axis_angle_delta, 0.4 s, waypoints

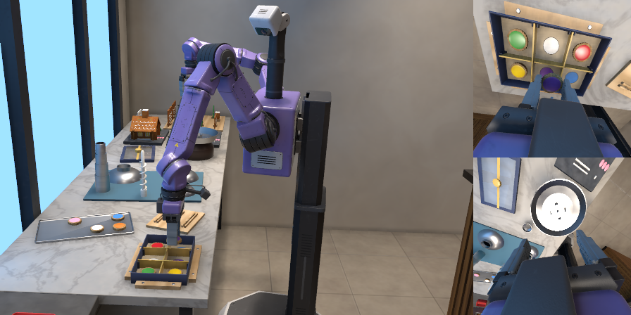R 477 -436 312, 0 0 -100, -66 -75 0, 94. L 260 531 79, 1 0 -100, 16 -99 1, 42. Base. Camera -119 1708 723, 16 -94 -31, -98 -18 3

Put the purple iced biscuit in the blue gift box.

right position: 0.1 0.0 0.0
left position: -1.7 0.9 -1.4; rotation: 0.66 0.75 0.04 0.5; gripper: 4.0
base: 0.0 0.0 0.0
